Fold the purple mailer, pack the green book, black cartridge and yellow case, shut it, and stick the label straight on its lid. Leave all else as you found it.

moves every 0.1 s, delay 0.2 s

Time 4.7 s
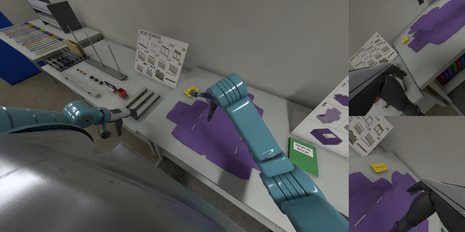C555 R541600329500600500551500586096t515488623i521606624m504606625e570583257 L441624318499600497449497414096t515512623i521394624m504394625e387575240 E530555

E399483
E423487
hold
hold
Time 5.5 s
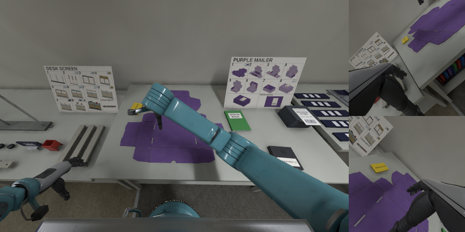C550 R487601335500600500500500600096t515488623i521606624m504606625e548585287 L406625275501600497500497400096t515512623i521394624m504394625e398577180 E500550

hold
L487488511
L473476521
L469467526
L473463524
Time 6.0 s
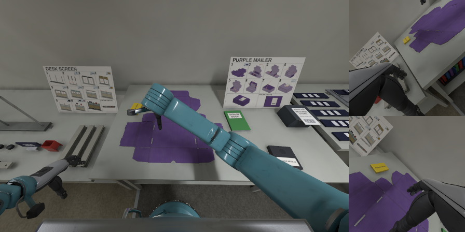C550 R486601335500600500500500600096t515488623i521606624m504606625e548585287 L400621279500600497500497400096t515512623i521394624m504394625e393575185 E500550

L480457519
L487453515
L492451512
L497453510
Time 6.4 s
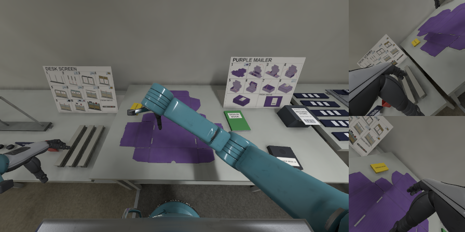C550 R487601335500600500500500600096t515488623i521606624m504606625e548585287 L392604287501600497500497400096t515512623i521394624m504394625e382570195 E500550

L501467510
L505486510
L507515507
L508538504
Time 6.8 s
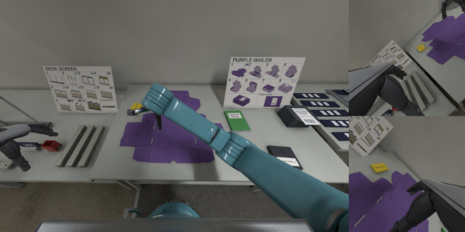C550 R487602335500600500500500600096t515488623i521606624m504606625e548585287 L392590292501600497500497400096t515512623i521394624m504394625e376566203 E500550

L511549500
L513550499
L509550501e506507495
L503547505e503506501
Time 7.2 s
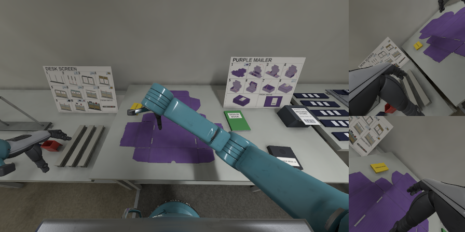C550 R487601335500600500500500600096t515488623i521606624m504606625e548585287 L396607292501600497500497400096t515512623i521394624m504394625e379569200 E500550

L500530504e502505503
L499511502e501503501
L500501500e501501500
hold
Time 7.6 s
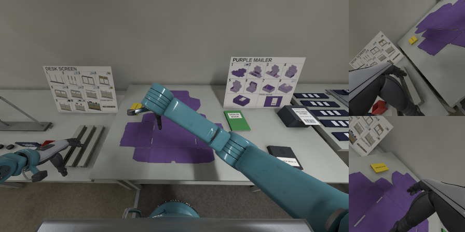C550 R487601335500600500500500600096t515488623i521606624m504606625e548585287 L397620294501600497500497400096t515512623i521394624m504394625e380571200 E500550

hold
B502503499
B506514497
B513529494
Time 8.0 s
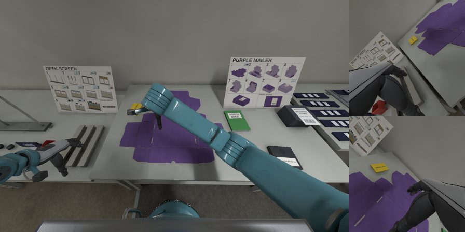C550 R486601335500600500500500600096t515488623i521606624m504606625e548585287 L397620294500600497500497400096t515512623i521394624m504394625e379571200 E500550

B518541492
B521547491
B520545491
B517537492
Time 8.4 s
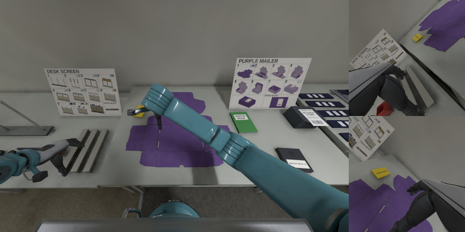C550 R487602335500600500500500600096t515488623i521606624m504606625e549585286 L397620294501600497500497400096t515512623i521394624m504394625e380571200 E500550

B511524495
B504510498
L502498499500500501500
hold
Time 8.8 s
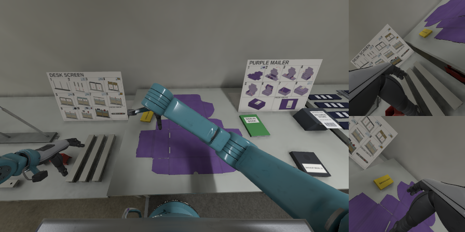C550 R487602335500600500500500600096t515488623i521606624m504606625e549585286 L397621294501600497500497400096t515512623i521394624m504394625e380571200 E500550

hold
L499501501
hold
hold
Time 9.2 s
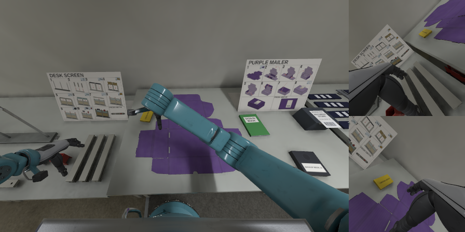C550 R487602335500600500500500600096t515488623i521606624m504606625e548585286 L397620294500600497500497400096t515512623i521394624m504394625e380571200 E500550

R500501500 L500501500
R500505500e497508497 L500504500e502507500
R500511500e494517495 L500510500e504515500
R500518500e492526495 L500517500e506523500
R500523501e492531496 L500523500499500500500e506526500
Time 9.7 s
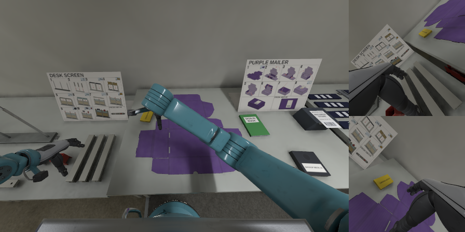C550 R487602334500600500500500600096t515488623i521606624m504606625e547587285 L397621294500600497500497400096t515512623i521394624m504394625e380573200 E500550

R500528501499500500500e492534495 L500528500e507528500
R500527501e493532496 L500527500e507527500
R500525500e495530497 L500525500e506525499
R500521500e495528499 L500521500e505522500
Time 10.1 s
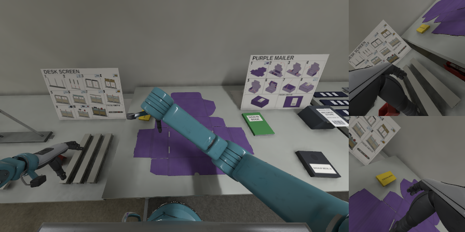C550 R487604331500600499500501600096t515488623i521606624m504606625e544592279 L397622290500600496500496400096t515512623i521394624m504394625e383575196 E500550

R500521500e495527500 L500520500e504521500
R500521500e495527500 L500521500e505521500
R500522500e495528499 L500522500e505521500
R500521500e495528499 L500523499e505521500
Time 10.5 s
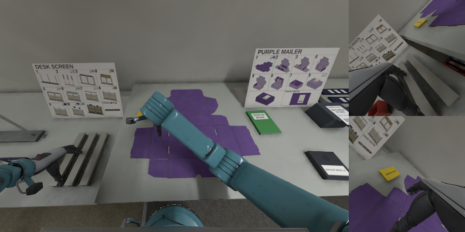C550 R487604327500600499500501600096t515488623i521606624m504606625e542595275 L397622286500600496500496400096t515512623i521394624m504394625e385575192 E500550

R499521500e494528500 L500529498e504521501
R498522501e494528500 L499536497e503521504
R498500502e498503503 L498502502500500500500t501496501i500502500m501497503e500503500
R498495503499500500500e501492501 L498502503t502494502i500502501m502496504e500496499
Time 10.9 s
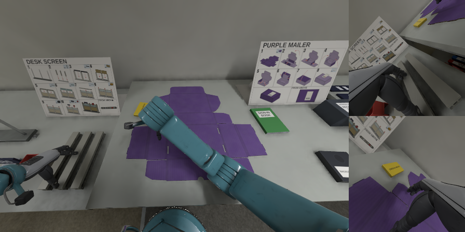C550 R486603322499600499500501600096t515488623i521606624m504606625e539596271 L396615284498600503500503400096t514516622i521394624m503399623e387574187 E500550

R498495502499500500500e500493501 Lt502495502e499496501
R498494502 Lt501492503m500500501
Lt501491503
Lt500495502i500498500m499498500
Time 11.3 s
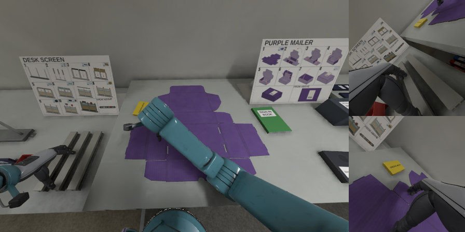C550 R486602322500600499501501600096t515488623i521606624m504606625e540594271 L396615283498600504500504400096t515514622i521396625m505395626e388573186 E500550

R500497500e506493504 L499501500t500494502i500501501m499501500e500499501
R499489500501500500500e512482511 L499494500t500491502i500504501m500503500e501495500
R500481500e516470514 L500485500t500488503i500507502m500505500e500490500
R501475500e516463514 L500476500t500502499i500498499m500501499e499486500
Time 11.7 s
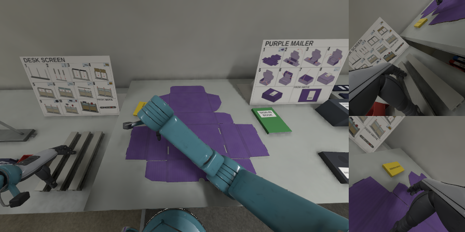C550 R486602323500600499501501600096t515488623i521606624m504606625e542592273 L396616284498600503499503400096t515510624i521396625m504394626e388573187 E500550

R501473500e514460513 L500472500i500497499e498483501
R500476500e511463509 L500476500500500500500i500496499e498483500
R499479500e510466505 L500480500m500499500e499484500
R500480500e509466504 L500479500t500501500e499483500
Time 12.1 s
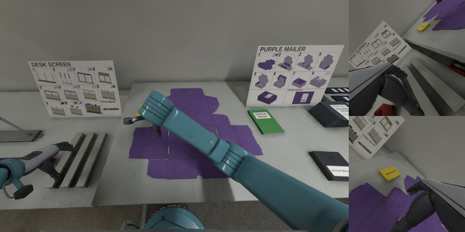C550 R487600327500600500501500600096t515488623i521606624m504606625e548585283 L396614288498600503499503400096t515509624i521397625m504396625e387576191 E500550

R500479500e510464505 L500478500e498482501
R500479500e510463505 L500479500e498482501
R500480501e508465503 L500480500e499483501
R501481500e506470499 L500481500e499483501
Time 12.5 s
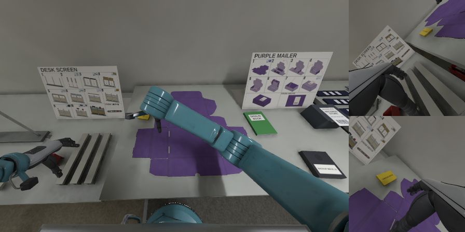C550 R486601331500600500501500600096t515488623i521606624m504606625e552580289 L396615292498600503500503400096t515510624i521396625m504396625e386578196 E500550

R500485500e503475496 L500485500e500484501
R500492500499500500500e502483495 L500491500e501489501
R500499501e501493496 Le502496501
L500501500
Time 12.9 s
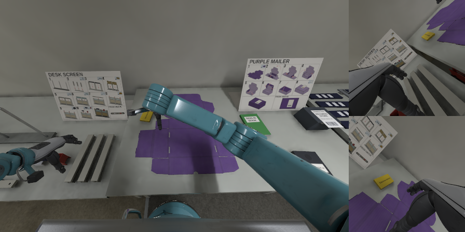C550 R486602335500600500501500600096t515488623i521606624m504606625e553578292 L396616296498600503499503400096t515510624i521396625m504396625e386581200 E500550

hold
hold
L500499500
L500499500499500500500 B499499500
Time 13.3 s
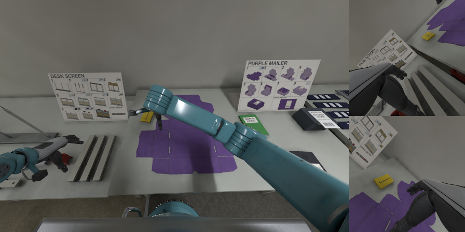C550 R487603335500600499501501600096t515488623i521606624m504606625e553579292 L396617296498600503500503400096t515510624i521396625m504396625e387582200 E500550

B496491502
L500500500 B490478505
B484464507
B480456508
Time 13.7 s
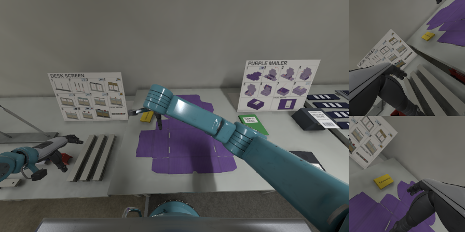C550 R487603335500600499501501600096t515488623i521606624m504606625e556579291 L397617296499600502500502400096t515510624i521396625m504396625e389581199 E500550

B480455508
B483462507
B489475505
B496490502
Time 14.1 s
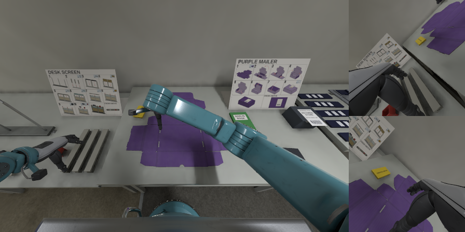C550 R486603336500600499501501600096t515488623i521606624m504606625e554579292 L396617296498600502500502400096t515510624i521396625m504396625e388582200 E500550

hold
hold
hold
hold
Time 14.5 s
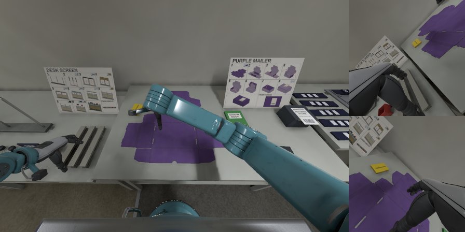C550 R487603335500600499501501600096t515488623i521606624m504606625e553579292 L396617296498600502500502400096t515510624i521396625m504396625e387581200 E500550

hold
hold
hold
Li499500500m500509500
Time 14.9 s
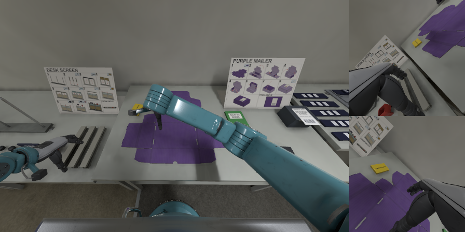C550 R487603335500600499501501600096t515488623i521606624m504606625e553579292 L396617296498600502500502400096t515510624i521396625m504396625e386581201 E500550

Lt500501500i497499500m500529494
Li496498499m501552473
Lt500502500i495498499m502550458
Lm501531457
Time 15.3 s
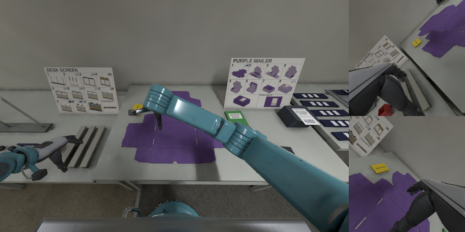C550 R487603335500600499501501600096t515488623i521606624m504606625e553579292 L396617296498600502500502400085t515511623i519396625m505426618e386581201 E500550

Lm500511474
Lm501503492
Lm500500496
R501500500500498500500t500503501i500497501m500497500 L504501501t500492501i500503501
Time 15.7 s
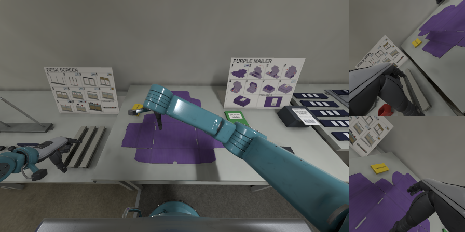C550 R487603335500600499501501600096t515488623i521606624m504606625e553579292 L396617296498600502500502400072t515512623i515394624m506457577e386581201 E500550

R507500500500492500500t500508501i500492501m500491500 L521503503500502500500t500486502i500508502m500500497
R512500500500485500500t500512501i500489501m500488500 L537507506501503500500t500485500i500511502
R516500501500481500500t500511500i500488500m500488500 L545511512501504500500t500486493i500512501
R515500501500480500500t500511500i500489500m500488500 L545514516501504499500t500488487i500511495
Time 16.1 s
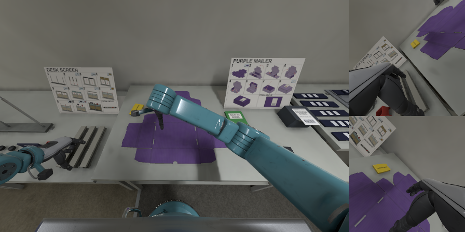C550 R489603335500600499490501599088t515495625i521598626m504599625e558579292 L404619298498600503497503400056t516500624i515402626m506456574e387584203 E500550

R515500500500481500500t500502500i500499500m500499500 L544515516501504499500t500489484i500510491
R515500500500481501500t500510501i500494501m500496500 L545514514501503499500t499495491i500510485
R515502500500481501500t500503500i500498500m500497500 L546511511500503500500t499497495i500508489
R515504501500481500500t500504500m500495500 L548509509500503499500t500494497i500504502m500500499
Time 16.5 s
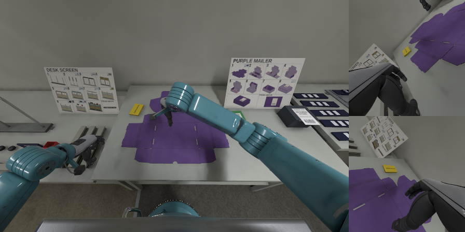C550 R495603336500600499462501593072t515504625i521590626m504591625e570580291 L423625304499600504492504400034t516486610i515417617m506457574e391592213 E500550

R515505501500481500500t500502499i500499499m500496500 L549507506501504499500t501498498i500499499m500500501
R515506500500480500500t500503500i500499500m500499500 L549505503t500498500i500502498m501500500
R515509500500480500500t500515499i500491500m500495499 L549503501501503500500t501493499i502511492m500500498
R515512501500481500500t499500500i500498500m500499500e522496495 L549501499500503499500t500501500i500501495m500499500
